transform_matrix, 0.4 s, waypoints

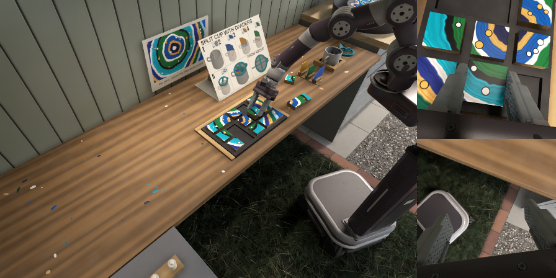R 404 -292 147, 26 43 -87, 84 -54 -1, 94. L 293 588 53, -23 53 -81, 91 41 1, 50. Base. Camera -498 1053 844, 64 -20 -74, -31 -95 -1
right matrix: 0.475 0.840 0.261 0.404 0.723 -0.542 0.427 -0.292 0.501 -0.014 -0.865 0.147; gripper: 0.094
left matrix: -0.340 0.912 -0.230 0.293 0.741 0.411 0.532 0.588 0.579 0.011 -0.815 0.053; gripper: 0.050
base: 0.000 0.000 0.000

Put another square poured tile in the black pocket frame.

left matrix: -0.338 0.912 -0.230 0.293 0.745 0.409 0.526 0.585 0.574 0.007 -0.819 0.049; gripper: 0.040
